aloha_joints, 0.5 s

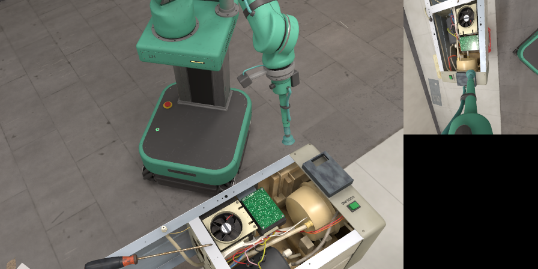R joints -46 18 19 86 -12 46 -106, 510 463 930, 20 21 -96, -62 -73 -29, 40. Torso joints 525. Camera 1120 466 1766, -56 -22 -80, -26 96 -8
[-0.797, 0.318, 0.328, 1.503, -0.207, 0.808, -1.853, 1.00, 0.525]

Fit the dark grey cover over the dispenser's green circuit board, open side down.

[-0.909, 0.469, 0.376, 1.382, -0.153, 0.587, -1.677, 1.00, 0.525]
